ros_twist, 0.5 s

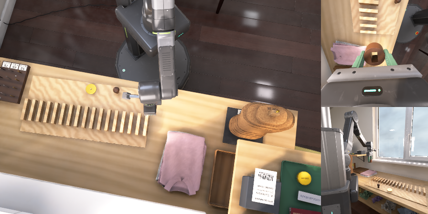R 394 -303 300, 0 0 -100, -80 60 0, 55. Base. Camera 623 -439 1478, -16 14 -98, 62 78 1

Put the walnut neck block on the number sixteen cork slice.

twist: {linear: {x: 0.168, y: 0.136, z: 0.102}, angular: {x: 0.00, y: 0.01, z: -0.10}}
gripper: {position: 0.045}
cmd_vel: {linear: {x: 0.000, y: 0.000}, angular: {z: 0.000}}
